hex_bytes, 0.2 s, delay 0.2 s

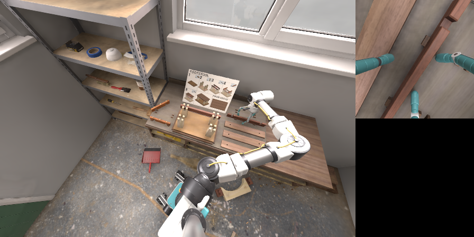R 574 901 513, 0 100 0, 33 0 94, 83, tips 0 -48 200, 42 24 199, -42 24 199. Base. Head -50 60. Camera 949, 0 87 50, 100 0 0

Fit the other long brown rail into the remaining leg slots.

800800800800800800B7C8008D180E72A78E8008D27867FB800800800800800
